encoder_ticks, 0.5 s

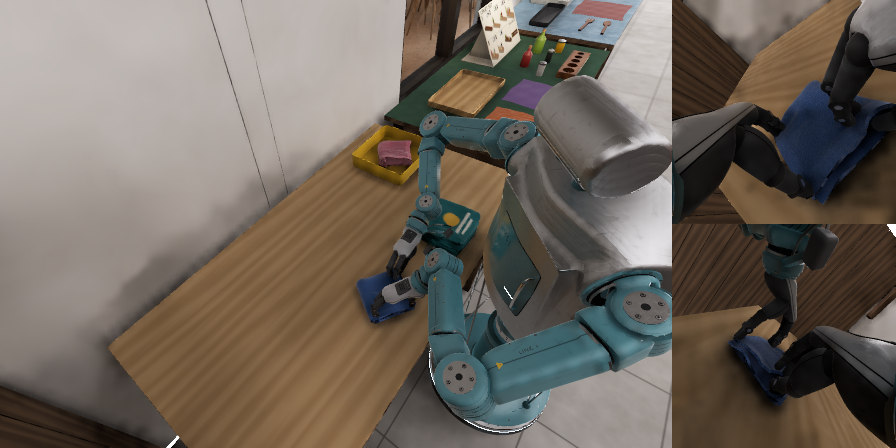R joints 65 61 -100 132 -18 -30 82, 401 -91 839, 28 36 -89, 63 63 46, 12, tips 15 34 125, 21 63 126, 4 60 125. L joints 77 15 -98 116 29 -100 107, 426 15 829, 1 0 -100, -99 -13 -1, 89, tips 15 5 124, 21 -99 125, 4 -99 125. Torso joints 265. Base. Camera 548 473 1719, 3 -66 -75, -100 4 -7
2786,2737,912,3544,1845,1705,2980,12,15,34,125,21,63,126,4,60,125,2926,2224,938,3365,2384,912,3266,89,15,5,124,21,-99,125,4,-99,125,265,0,0,2048

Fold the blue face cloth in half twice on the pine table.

2866,2721,862,3577,2000,1612,2940,28,15,26,124,21,68,125,4,69,125,2926,2224,939,3364,2385,913,3266,90,15,6,124,21,-99,126,3,-100,125,264,0,0,2048
